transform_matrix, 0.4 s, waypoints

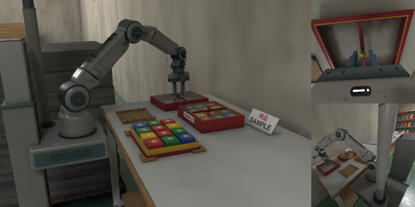R 629 224 59, 1 0 -100, 100 8 1, 34. Base. Camera 21 -1240 453, 29 92 -27, 95 -31 -3
matrix: -0.078 0.997 0.006 0.629 0.997 0.078 0.003 0.224 0.003 0.007 -1.000 0.059; gripper: 0.034
base: 0.000 0.000 0.000

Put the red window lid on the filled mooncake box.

matrix: -0.078 0.997 0.006 0.629 0.997 0.078 0.003 0.224 0.003 0.007 -1.000 0.058; gripper: 0.000
